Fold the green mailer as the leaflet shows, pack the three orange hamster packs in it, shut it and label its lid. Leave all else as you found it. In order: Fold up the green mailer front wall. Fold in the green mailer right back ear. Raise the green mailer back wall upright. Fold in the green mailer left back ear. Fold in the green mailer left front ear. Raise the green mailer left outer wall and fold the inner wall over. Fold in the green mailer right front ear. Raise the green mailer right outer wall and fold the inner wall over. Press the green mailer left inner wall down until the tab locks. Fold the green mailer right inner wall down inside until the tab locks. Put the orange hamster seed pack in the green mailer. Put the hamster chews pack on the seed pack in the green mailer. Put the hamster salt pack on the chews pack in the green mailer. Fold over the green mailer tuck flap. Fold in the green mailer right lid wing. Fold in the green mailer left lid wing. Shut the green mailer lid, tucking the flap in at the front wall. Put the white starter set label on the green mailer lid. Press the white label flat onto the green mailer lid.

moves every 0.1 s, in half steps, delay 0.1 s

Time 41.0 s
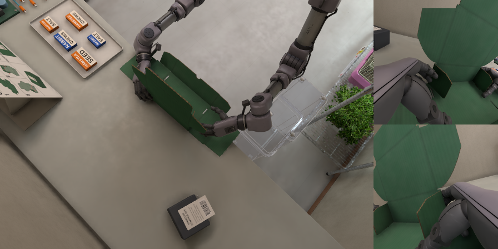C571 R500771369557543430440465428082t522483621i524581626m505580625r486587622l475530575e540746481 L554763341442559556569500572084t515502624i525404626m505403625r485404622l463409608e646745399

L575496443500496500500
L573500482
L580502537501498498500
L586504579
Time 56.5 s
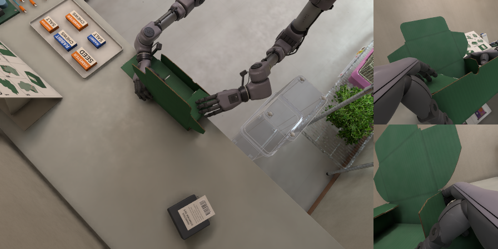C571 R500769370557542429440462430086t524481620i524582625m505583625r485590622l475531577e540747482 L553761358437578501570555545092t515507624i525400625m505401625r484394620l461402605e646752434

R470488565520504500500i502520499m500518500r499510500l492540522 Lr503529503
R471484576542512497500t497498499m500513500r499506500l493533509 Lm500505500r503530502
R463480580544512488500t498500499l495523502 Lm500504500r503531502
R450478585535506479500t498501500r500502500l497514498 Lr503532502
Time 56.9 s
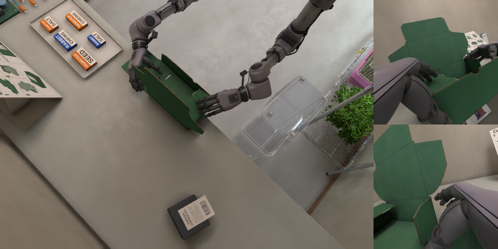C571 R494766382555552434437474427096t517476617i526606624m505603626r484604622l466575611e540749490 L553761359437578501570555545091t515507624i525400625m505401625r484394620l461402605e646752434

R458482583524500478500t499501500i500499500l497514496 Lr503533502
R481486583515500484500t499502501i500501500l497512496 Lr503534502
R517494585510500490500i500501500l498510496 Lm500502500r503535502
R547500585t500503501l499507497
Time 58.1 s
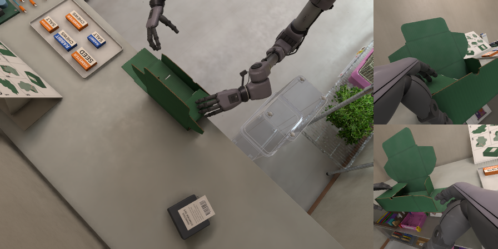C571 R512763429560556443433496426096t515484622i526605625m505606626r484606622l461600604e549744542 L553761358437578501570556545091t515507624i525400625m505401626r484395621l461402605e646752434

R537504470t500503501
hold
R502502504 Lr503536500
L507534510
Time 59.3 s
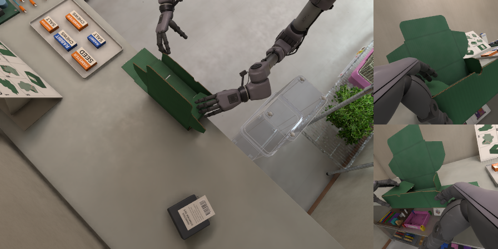C571 R521764425560556443433496426096t515488623i526605625m505606626r484606622l461600604e563748533 L553762359438578502570555545092t515507624i525400625m505400626r484398621l461402605e645752434

R487502478503502502500t500505501m500499499r500498500l500498501 Lr503532501
R469502452504504505500t500508502i500496501m500495500r500495500l501495502
R464500441502502504500t500511501i499493501m500492500r501492500l502493503 L508532506
R469500447t500511500i499491500m500490500r501490500l502493503
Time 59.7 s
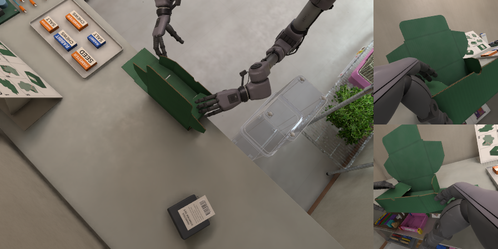C571 R516764418558558443432495427093t515494624i526602625m505602625r484602622l462595607e562750525 L553762359438578502570555545092t515507624i525400625m505400626r484399621l461402605e645752434

R476498442500496497500t500500499i499491500m500490500r501490500l501494502
R486498435500492493500t500484495i499491500m500490500r501490500l501493501 L508530509
R502498430500488487500t500486497i499490500m500490500r501490500l502491500 Lr502521499
R517498430498486483500t500496500i499491500m500490500r501489500l502491500 L506522505r501515499
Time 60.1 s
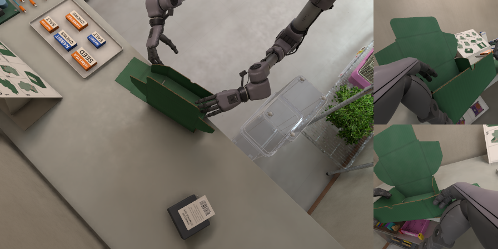C571 R512763405562556445435498424082t515490623i524586626m505589625r485589622l464584610e556752509 L553764359439579502571553546092t515507624i525400625m505400626r486412623l461400605e645752434

R530498443496486482500t500506502i499493500m500489500r501489500l502491500 L505526506r501513499l500502501
R535500456498486483500t500510502i499492500m500490500r501489500l502490500 L505526506r501512500l501503502
R535502469499488484500i499490499m500492500r501490500l502490500 L504526508r501512500
R533502479498490486500t500508500i499489500m500492500r501490500l502491500 L502526507r501511501l501506503
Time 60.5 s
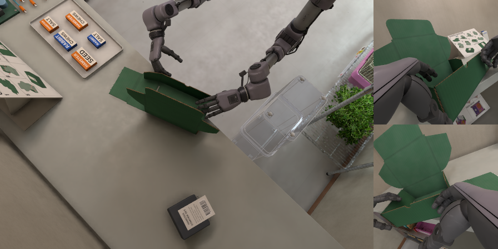C571 R518763393574546451443504418064t515496625i523575626m505573625r487575622l467571610e554752495 L554764359439579501570553547092t515507624i525400625m505400626r485407623l460398603e645752435

R530504487497492490500t499508500i499489500m500491500r501489500l502491500 L502526507r501511501
R524504491500492493500t499510499i499489500m500490500r501489500 Lr501510501
R521504495501494496500t500510500i499494500m500495500r501494500l501496500 Lr501510501l502508504
R518502499500498497500t500510500i500495500m500495500r500496499 Lr501509501
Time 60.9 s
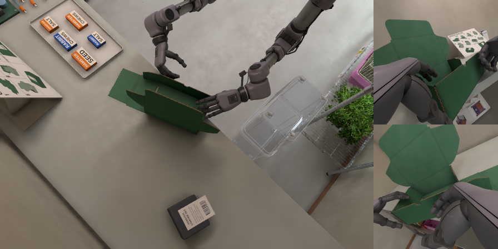C571 R524763390580540455448507415040t515507624i522561626m505561625r488561622l469561610e556751491 L554765359439579501570554547092t515507624i525400625m505400626r485405623l460397603e645752435

R516504502t500511500m500498500 Lr501508501l502509505
R512504501t500511500 Lr501507501
R509502502t500511500 Lr501507501l503511506
R509500504t500511500 Lr501506500l503513506
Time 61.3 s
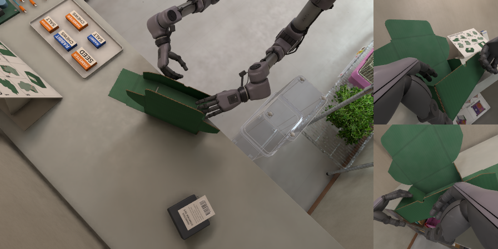C571 R527763390580539455449507415024t515520625i521558626m505559625r488559621l469560610e559751490 L554765359439579501570554547092t515507624i525400625m505400626r485404623l460398603e645752435

R505502506t500511500 Lr500505500l503514506
R504502505 Lr500504500
Rt500507500 Lr500504501l503515507
Rt500504499i500499499m500499500 Lr500503501l504517507
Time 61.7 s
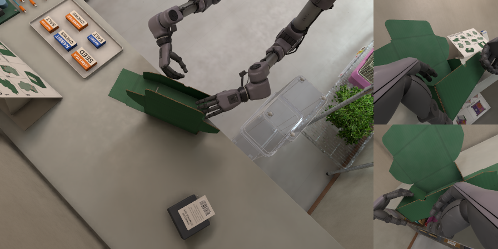C571 R528763390580539455449507415012t515532625i521558626m505559625r488559621l469560610e560751490 L554765359439579501570554546092t515507624i525400625m505400626r485403622l460397603e645752435

Rt500503500i500501500 Lr500502500
Rt500501500i500501500 Lr500502500l504518508
Lr500501500
Lr500501500l504519508
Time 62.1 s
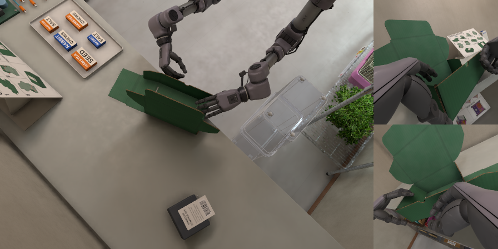C571 R528763390580539455449507415008t515535624i521559625m505558625r488559621l469560610e561751490 L554765359439579501570554546092t515507624i525400625m505400626r485403622l460397603e645752435

R499500502m500501500 Lr500501500l505521508
R497500500 Lr500499500
Ll505521508
Lr500499500l505522508
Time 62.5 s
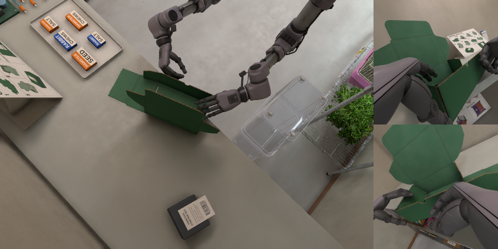C571 R528763390580539455449507415009t515535625i521559625m505559625r488559621l469560610e560751490 L554764359439579501570554546092t515507624i525400625m505400626r485402622l461399604e645752435

Lr500499499l505522508
Lr500499499
Lr500499499
Lr500499500
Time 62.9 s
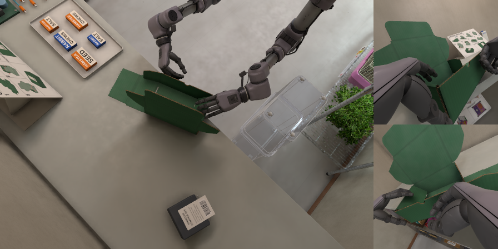C571 R528763390580539455449507415009t515535625i521559625m505559625r488559621l469560610e560751490 L554764358439579500570554545092t515507624i525400625m505400626r484400621l461401605e645752435

hold
hold
Ll504520507
Lt504499500r500499500l504517506
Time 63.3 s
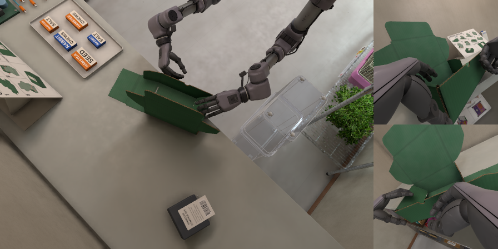C571 R528763390580539455449507415009t515535625i521559625m505559625r488559621l469560610e560751490 L554764358439579500571555545092t515507624i525400625m505400626r484399621l461402605e645752435

Lt512493500r500504500l500499500
Lt512493500r501506500
Lt512496499r501509501l500501500
Lt511499499
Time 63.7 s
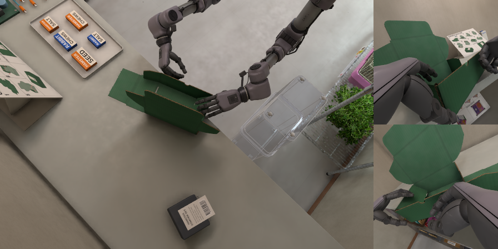C571 R528763390580539455449508415009t515535625i521559625m505559625r488559621l469560610e560751490 L554765359439579501571554546085t527500624i525400625m505400626r484396620l460397602e645752435

Lt510500499
Lr501509501l501504502
Ll500502501
hold
